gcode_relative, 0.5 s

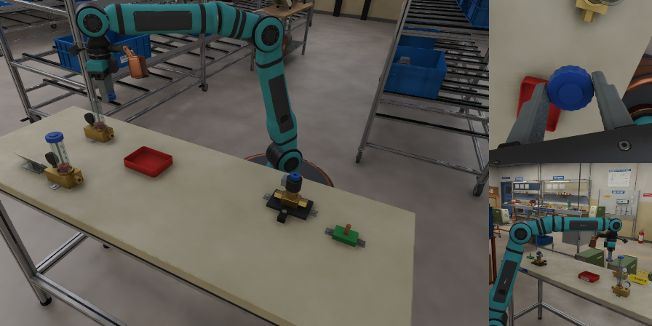R 444 -602 199, 1 1 -100, -99 -17 -1, 43. Base. Camera 1328 -41 620, -82 -10 -57, -15 99 5

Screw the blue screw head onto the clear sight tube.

G91 G1 X-29.1 Y-54.4 Z-7.6 A0.0 B0.1 C4.2 S32.9
